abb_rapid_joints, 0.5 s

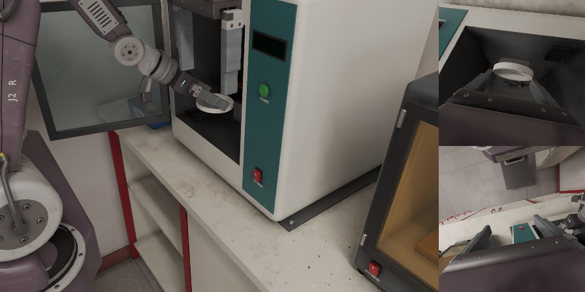R joints -7 8 75 0 96 7, 380 -148 1291, 0 0 -100, 0 100 0, 110. L joints -9 24 125 0 -22 0, 568 106 1102, 79 -13 -61, 16 99 0, 96. Torso joints 747. Camera 82 -604 1506, 49 68 -54, 82 -58 0
T_ROB_R: MoveAbsJ [-7.1,8.4,75.2,0.0,96.4,7.1], vmax, fine, tool0;
T_ROB_R: g_MoveTo 110.0;
T_ROB_L: MoveAbsJ [-9.2,24.4,125.1,0.2,-22.3,0.0], vmax, fine, tool0;
T_ROB_L: g_MoveTo 95.7;
Set_torso [746.5];

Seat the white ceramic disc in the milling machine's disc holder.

T_ROB_R: MoveAbsJ [-7.1,8.2,75.3,0.0,96.5,7.1], vmax, fine, tool0;
T_ROB_L: MoveAbsJ [-8.0,42.3,92.9,-0.8,-11.7,0.7], vmax, fine, tool0;
T_ROB_L: g_MoveTo 79.0;
